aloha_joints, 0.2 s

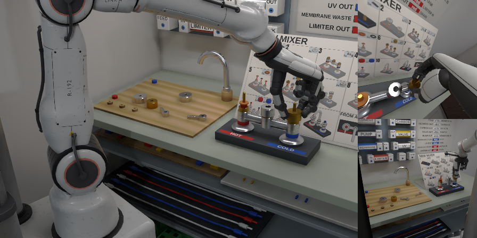R joints 19 -2 112 -23 35 10, 602 -198 127, 5 -4 -100, 87 -49 6, 29, tips 19 38 176, 34 89 178, 8 89 178, -14 61 79, -31 59 72. Torso joints 387. Base. Camera -274 -738 587, 59 68 -43, 74 -67 -4
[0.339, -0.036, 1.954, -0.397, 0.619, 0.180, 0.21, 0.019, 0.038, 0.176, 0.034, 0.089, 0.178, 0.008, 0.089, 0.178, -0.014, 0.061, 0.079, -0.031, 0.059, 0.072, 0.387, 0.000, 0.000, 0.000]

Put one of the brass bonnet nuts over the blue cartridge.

[0.335, -0.033, 1.953, -0.411, 0.625, 0.198, 0.11, 0.020, 0.044, 0.175, 0.033, 0.086, 0.177, 0.008, 0.086, 0.177, -0.014, 0.062, 0.079, -0.030, 0.059, 0.072, 0.387, 0.000, 0.000, 0.000]
